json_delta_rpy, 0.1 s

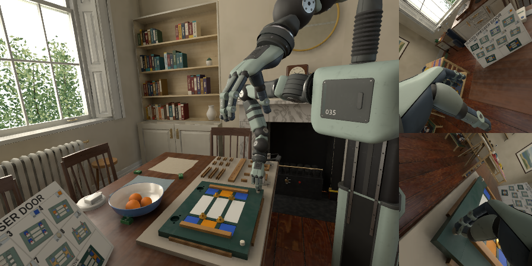R 196 -294 62, 6 1 -100, 76 64 5, 0, tips 11 36 104, 19 40 105, 6 41 105, -8 35 49. L 552 71 484, 0 0 -100, -100 0 0, 81, tips 13 10 103, 18 -89 104, 3 -89 105, -11 -90 102. Base. Camera 802 386 539, -42 -88 -23, -90 44 -6

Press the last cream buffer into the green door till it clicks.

{"right": {"position": {"x": 0.1, "y": 0.2, "z": 1.4}}}
